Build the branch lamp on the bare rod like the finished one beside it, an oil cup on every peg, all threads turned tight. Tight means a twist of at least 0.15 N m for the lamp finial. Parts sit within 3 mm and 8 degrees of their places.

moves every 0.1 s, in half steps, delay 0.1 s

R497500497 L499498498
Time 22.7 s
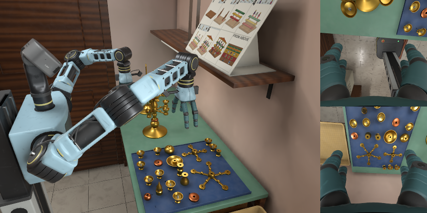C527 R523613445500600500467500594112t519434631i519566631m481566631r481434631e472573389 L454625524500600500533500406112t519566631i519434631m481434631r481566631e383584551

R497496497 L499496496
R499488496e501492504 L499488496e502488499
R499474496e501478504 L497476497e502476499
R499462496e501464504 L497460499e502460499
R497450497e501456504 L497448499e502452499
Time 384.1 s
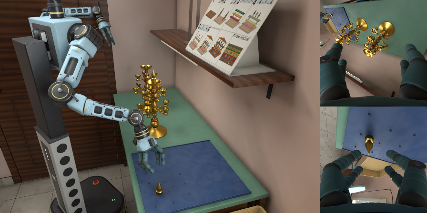C527 R493667431533588466572500570046t519469631i519531631m481531632r481469631e402593455 L412577648541581457492550586112t519566631i519434631m481434631r481566631e316535650

R502518482
hold
hold
hold
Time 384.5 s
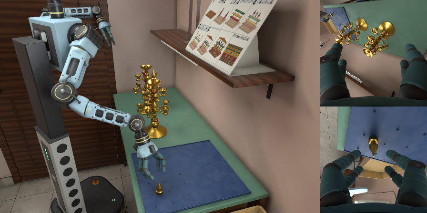C527 R493670428532588466573500569046t519469631i519531631m481531632r481469631e404594454 L412577648541581457492550586112t519566631i519434631m481434631r481566631e316535650

hold
hold
R498500501
hold
R496500501
R498500501
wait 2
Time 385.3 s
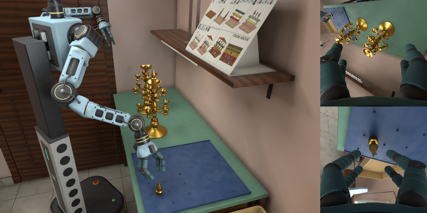C527 R493670428532588466573500569046t519469631i519531631m481531632r481469631e404594455 L412577648541581457492550586112t519566631i519434631m481434631r481566631e316535650

R504512494
R509526488
R513542483
R517550481
R518554479
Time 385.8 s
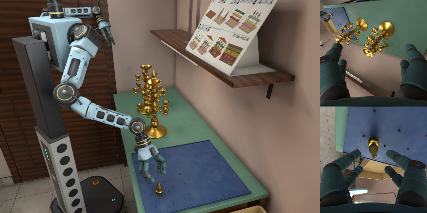C527 R494674427532588466573500569046t519469631i519531631m481531632r481469631e407595455 L412577648541581457492550586112t519566631i519434631m481434631r481566631e316535650

R518554479
R518550479
R515546482
R512536485
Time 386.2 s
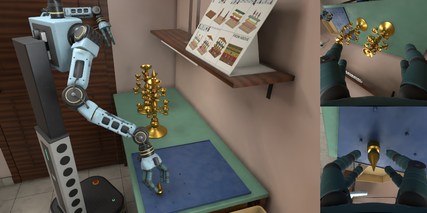C527 R497684423532588466573500569046t519469631i519531631m481531632r481469631e414598456 L412577648541581457492550586112t519566631i519434631m481434631r481566631e316535650

R509528488
hold
R501506496
hold
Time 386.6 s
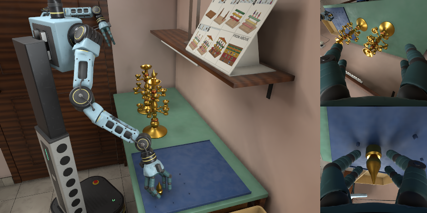C527 R499689421532588466573500569046t519469631i519531631m481531632r481469631e420599458 L412577648541581457492550586112t519566631i519434631m481434631r481566631e316535650

hold
R500500500t500506500i500494500m500493500r500507500
R500500500500498500500t500512500i500488500m500487500r500513500
Rt500513500i500488500
R499500498500496500500t500513500i500487500m500487500r500513500
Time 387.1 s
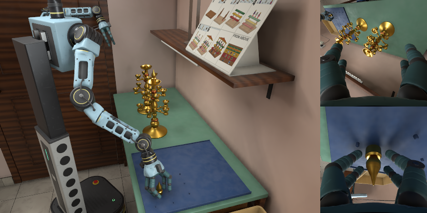C527 R499689421532588466573500569042t519471631i519529631m481529632r481471632e420599458 L412577648541581457492550586112t519566631i519434631m481434631r481566631e316535650

Rt500501499i500498499m500498499r500502499
Rt500503498i500494497m500495497r500505497
Rt500506496i500487494m500491495r500509495
Rt500510496i500484494m500487494r500513494
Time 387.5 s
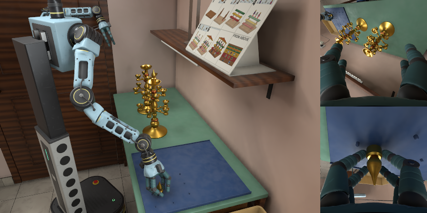C527 R500689421533588466571500570025t519480631i519522631m481517631r481483631e420599457 L412577648541581457492550586112t519566631i519434631m481434631r481566631e316535650

Rr500510496
R498496501t500511497i500484495m500493498r500507498
R499478503
R498456507t500510497
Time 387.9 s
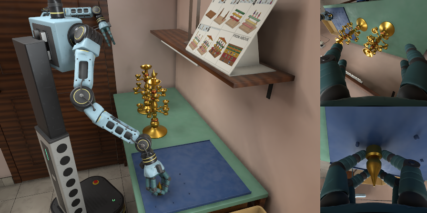C527 R500690421533588466571500570023t519481630i519520630m481507626r481493626e420599457 L412577648541581457492550586112t519566631i519434631m481434631r481566631e316535650

R503434527503494503500
R509422550506488506500
R516420581510482509500
R519422601510476511500
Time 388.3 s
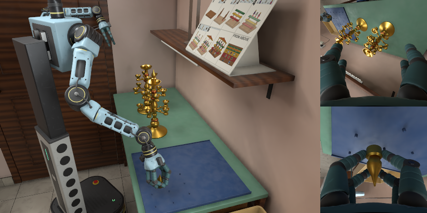C527 R500680425532589469570500572023t519482630i519520631m481507627r481493627e416596454 L412577648541581457492550586112t519566631i519434631m481434631r481566631e316535650

R523426617510474511500
R524430621508472512500e514490491
R526432625508470512500
R526434625508468512500
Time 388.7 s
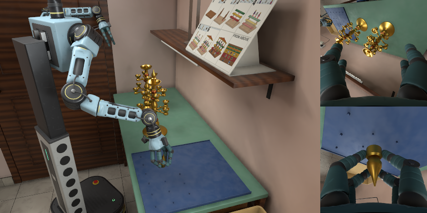C527 R504669440531592477560500580023t519482630i519520631m481507627r481493627e415593451 L412577648541581457492550586112t519566631i519434631m481434631r481566631e316535650

R525432623508468510500
R525430623505468509500
R522426622504468505500
R522424620501466504500
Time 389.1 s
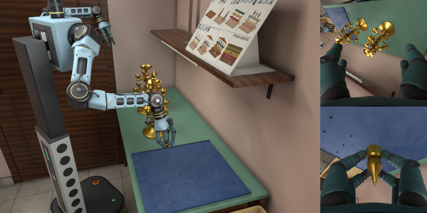C527 R509656464528595486543500590023t519482630i519520631m481507627r481493627e421592450 L412577648541581457492550586112t519566631i519434631m481434631r481566631e316535650

R520420616502464499500
R520416614501464496500
R519412612500464494500
R516410611499462492500
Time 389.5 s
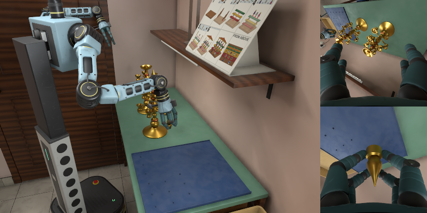C527 R512645482529595491527500596023t519482630i519520631m481507627r481493627e430590450 L412577648541581457492550586112t519566631i519434631m481434631r481566631e316535650

R514408610500462489500
R514406610502460487500
R509408609501460485500
R507408610501458485500
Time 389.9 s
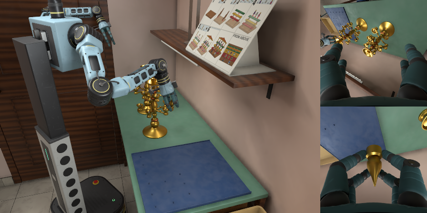C527 R516628503536593499503500600023t519482630i519520631m481507627r481493627e442588451 L412577648541581457492550586112t519566631i519434631m481434631r481566631e316535650

R502414612503456486500
R499420617505454490500
R491430622506454492500
R484438627504452492500
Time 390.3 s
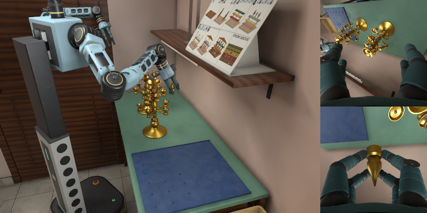C527 R517613523543590509478501598023t519482630i519520631m481507627r481493627e455583455 L412577648541581457492550586112t519566631i519434631m481434631r481566631e316535650

R470450630504452494500e581448543
R460458627504452494500e570466553
R449466624507452495500e553496566
R443470625506450494500e540522577
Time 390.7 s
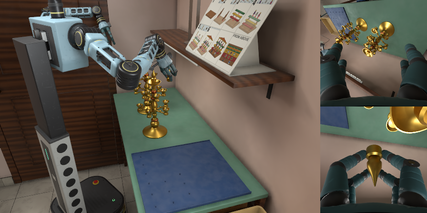C527 R514604545542588522452501588022t519482630i519520631m481507627r481493627e469574462 L412577648541581457492550586112t519566631i519434631m481434631r481566631e316535650

R436474625507450495500e531538587
R432476624509450495500e523544594
R429478623509450495500
R427480622507450495500
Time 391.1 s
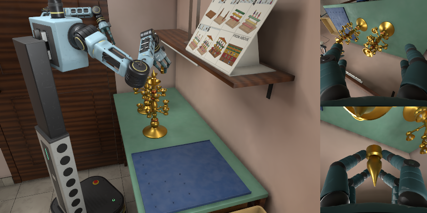C527 R504600566537586535430501571022t519482630i519520631m481507627r481493627e475579475 L412577648541581457492550586112t519566631i519434631m481434631r481566631e316535650

R425482622506450498500
R425482622502452499500
R427484624499452503500
R430486625497454503500
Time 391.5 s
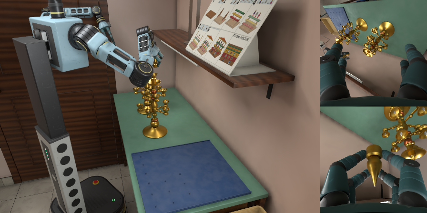C527 R492597588527584547413501549022t519482630i519520631m481507627r481493627e478585493 L412577648541581457492550586112t519566631i519434631m481434631r481566631e316535650

R433494628493456505500
R437502627492460503500i500483494
R447512614492468501500
R460520597494478500500
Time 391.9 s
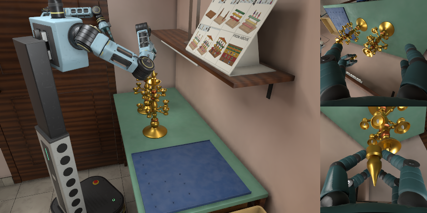C527 R482596607514587548404500528022t519482630i519520631m481507627r481493627e477584515 L412577648541581457492550586112t519566631i519434631m481434631r481566631e316535650

R476524568
R487524541500494500500
R495516517
hold
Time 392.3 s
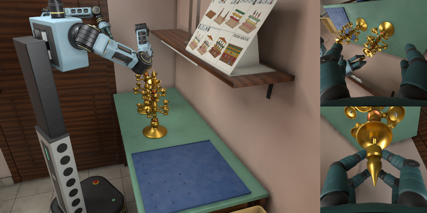C527 R475601623508589546401501515022t519482630i519520631m481507627r481493627e474582527 L412577649541581457492550586112t519566631i519434631m481434631r481566631e316535650

hold
hold
hold
hold
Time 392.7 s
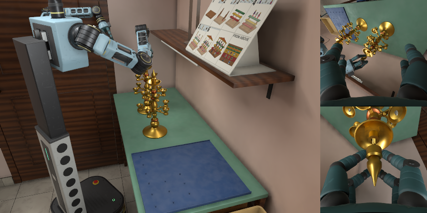C527 R475602624507588546401501515022t519482630i519520631m481507627r481493627e474582528 L412577648541581457492550586112t519566631i519434631m481434631r481566631e316535650

hold
R501498496
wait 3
R501498496
R501502496
R500506494
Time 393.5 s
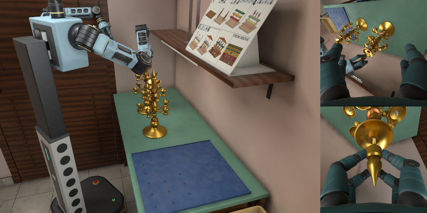C527 R475602624507588546401501515022t519482630i519520631m481507627r481493627e474582528 L412577648541581457492550586112t519566631i519434631m481434631r481566631e316535650

R501512496
R501512496
R499514496
R499512496
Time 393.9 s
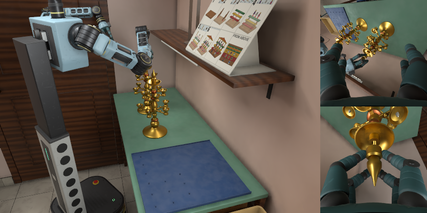C527 R475604624507588546401501515022t519482630i519520631m481507627r481493627e474583527 L412577648541581457492550586112t519566631i519434631m481434631r481566631e316535650

R499514496
R501514496
R501514496
R501512496
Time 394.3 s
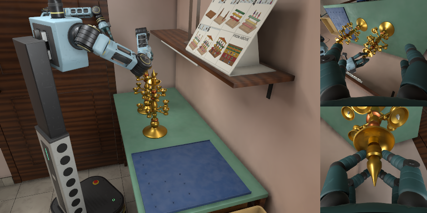C527 R475606624507588546401500515023t519482630i519520631m481507627r481493627e473584526 L412577648541581457492550586112t519566631i519434631m481434631r481566631e316535650

R501510496
R501498496
hold
hold
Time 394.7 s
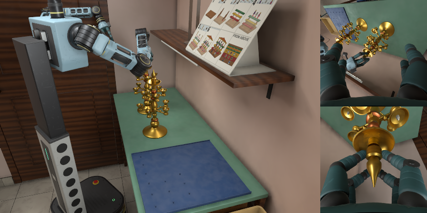C527 R475607624507588546401501515022t519482630i519520631m481507627r481493627e473584526 L411577648541581457492550586112t519566631i519434631m481434631r481566631e316535650

hold
R501498496
hold
Rt500504499i500491497m500498499r500501499
R502498495501498502500t500501500i500501500m500499500r500499500
R501498496501496502500t500498500i500502500m500502500r500498500
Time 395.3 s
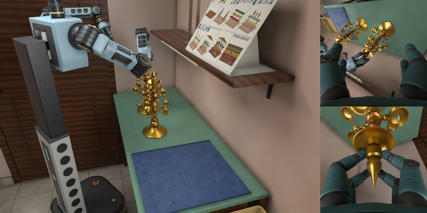C527 R475606624507588546401500515023t519481631i519521631m481507627r481493627e473584526 L412577648541581457492550586112t519566631i519434631m481434631r481566631e316535650

R501498496500494500500t500496500i500504500m500505500r500496500
R499498496500494500500t500490500i500508500m500514502r500487502
R499498496500494500500i500509500m500516503r500484503
R499498498498492501500t500495500i500505500m500515503r500485503
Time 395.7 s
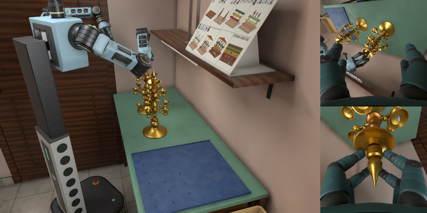C527 R475606624505588546401500512035t519475631i519526631m481514628r481486628e473584526 L412577648541581457492550586112t519566631i519434631m481434631r481566631e316535650

R500500500492492501500i500501500m500511502r500490502
R498500501485490499500i500498500r500494501
R497500503477488500500m500504501r500496501
R497502503470484500500
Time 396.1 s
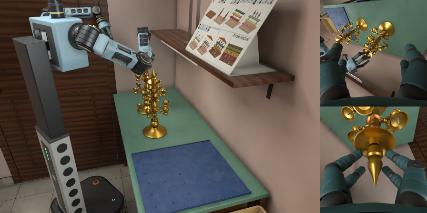C527 R475607624503591542400500507041t519472631i519529631m481526630r481474630e474583528 L412577648541581457492550586112t519566631i519434631m481434631r481566631e316535650

R497502503467482501500
R494504502464480500500
R494502502463480498500
R494502502464482496500
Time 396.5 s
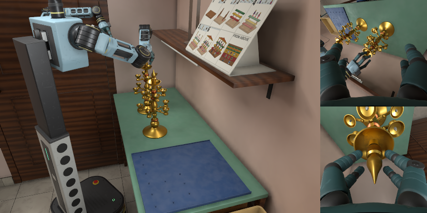C527 R475607625499597526400500497040t519472631i519528631m481528631r481472631e472577537 L412577648541581457492550586112t519566631i519434631m481434631r481566631e316535650

R496500501469484496500
R496500499473486497500
R497500499480488497500
R497500497486492497500
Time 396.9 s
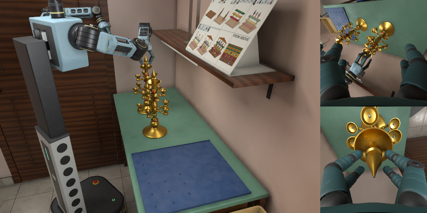C527 R474608625499600504401499486040t519472631i519528631m481528631r481472631e468569547 L412577649541581457492550586112t519566631i519434631m481434631r481566631e316535650

R499500496
hold
hold
hold
Rt500511500i500488500m500488500r500512500
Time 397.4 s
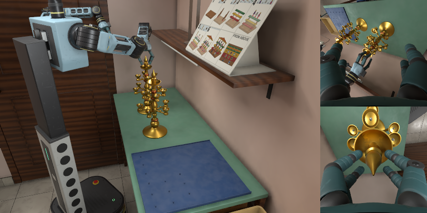C527 R474608625500600500401500484040t519472631i519528631m481528631r481472631e466567550 L412577648541581457492550586112t519566631i519434631m481434631r481566631e316535650

hold
R501500496500502500500t500511500i500488500m500488500r500512500
Rt500501500i500499500m500499500r500501500
Rt500504498i500492497m500495498r500505498
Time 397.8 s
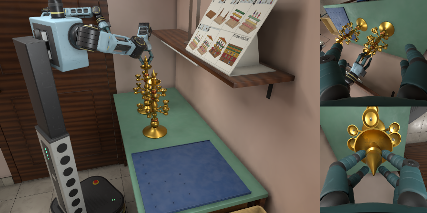C527 R474608625500600500401500484025t519480632i519521632m481517631r481483631e466567550 L412577648541581457492550586112t519566631i519434631m481434631r481566631e316535650

R501500496500506500500t500509496i500484493m500489495r500511495
R505500496500528500500t500512495i500480492m500485493r500515493
R509498497500558500500
R515498495502592499500t500514496i500479492m500491496r500509496
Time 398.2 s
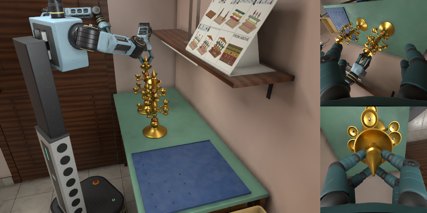C527 R474608625500600499400500493023t519481630i519520631m481507627r481493627e466567550 L412577648541581457492550586112t519566631i519434631m481434631r481566631e316535650

R518498491502618499500t500513496m500494498r500506498
R519498487502632499500
R517498483500638500500
R516498479500638500500
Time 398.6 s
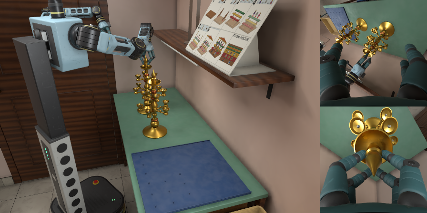C527 R477608624500600500418500557023t519481630i519520631m481506627r481494627e465569550 L412577648541581457492550586112t519566631i519434631m481434631r481566631e316535650

R511498477500638500500
R508498476500638500500
R504498475500638500500
R499498475501638502500
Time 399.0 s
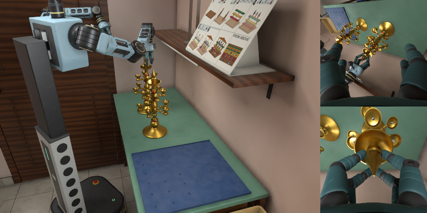C527 R479608621500600500485500599023t519481630i519520631m481506627r481494627e465573548 L412577648541581457492550586112t519566631i519434631m481434631r481566631e316535650

R495498474500638500500
R491498476500640500500
R488498479500636500500e488522496
R486498484500622500500e497512492
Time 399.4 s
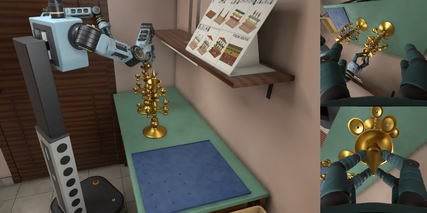C527 R478608618500600500562500578023t519481631i519519631m481506627r481494627e463578547 L412577648541581457492550586112t519566631i519434631m481434631r481566631e316535650

R487498488500598500500e506502494
R492498490500562500500e505500496
R495498493501530502500e502498499
hold
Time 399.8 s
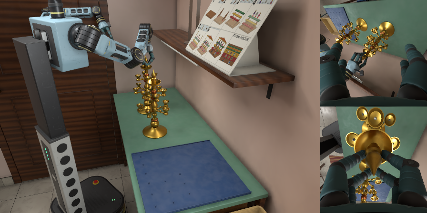C527 R476608616501600500593500538023t519481631i519519631m481506627r481494627e463580546 L412577648541581457492550586112t519566631i519434631m481434631r481566631e316535650

R501498496
R501498496500500500500
Rt500510497i500484495m500496498r500504498
Rt500503499i500495498m500499499r500501499
Rt500499500i500501500m500501500r500499500
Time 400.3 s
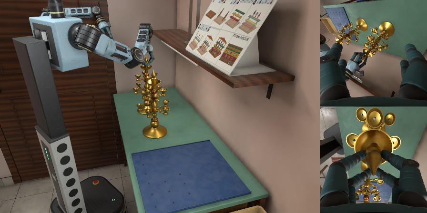C527 R476608616500600500594500534023t519480631i519520631m481506627r481494627e463580545 L412577648541581457492550586112t519566631i519434631m481434631r481566631e316535650

R501498496500498500500t500497500i500503500m500503500r500497500
R503498497500492500500t500495500i500505500m500505501r500495501
R506500498500468500500t500492500i500508500m500514503r500486503
R509500501502438499500i500505500m500516503r500484503
R511498507502400499500t500498500m500514503r500486503
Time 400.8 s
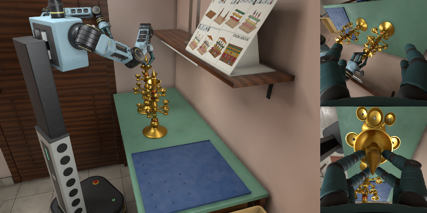C527 R476608616500600499592500539033t519475631i519525631m481511628r481488628e463580546 L412577648541581457492550586112t519566631i519434631m481434631r481566631e316535650

R513498512500374500500m500509502r500491502
R514498514500358500500m500505501r500495501
R511498517500352500500
R505498520500350500500
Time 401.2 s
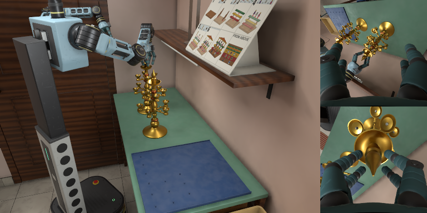C527 R478608618500600500558500582039t519472631i519527631m481525631r481475631e466575546 L412577648541581457492550586112t519566631i519434631m481434631r481566631e316535650

R499498520500350500500m500501500r500499500
R492498520500350500500
R487498517501350502500
R484498514501350502500
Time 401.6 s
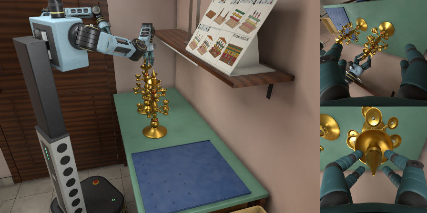C527 R479608622501600499463501593038t519473631i519527631m481526631r481474631e466570548 L412577648541581457492550586112t519566631i519434631m481434631r481566631e316535650

R482498509501350502500
R479498506502352499500
R477498500502352499500
R475498496502350499500
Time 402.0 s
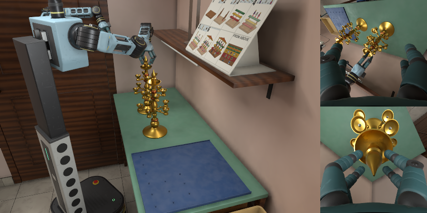C527 R476608625500600500405500530038t519473631i519527631m481526631r481473631e466566550 L412577648541581457492550586112t519566631i519434631m481434631r481566631e316535650

R477500489500350500500
R478498485500350500500e516488490
R481498481500354500500
R486498479500370500500
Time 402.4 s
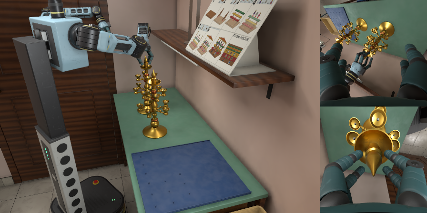C527 R472608625500600500416500446038t519473631i519527631m481527631r481473631e468566549 L412577648541581457492550586112t519566631i519434631m481434631r481566631e316535650

R491500482500394500500
R497500486500434500500
hold
R498498494500490500500
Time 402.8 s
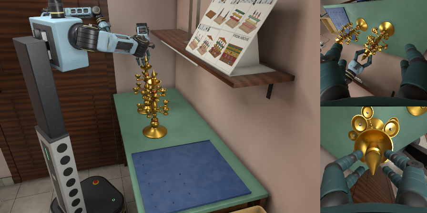C527 R470608622501600500468500405038t519473631i519527631m481527631r481473631e471565546 L412577648541581457492550586112t519566631i519434631m481434631r481566631e316535650

R499498496
hold
Rt500506500i500494500m500495500r500505500
Rt500512500i500488500m500489500r500511500
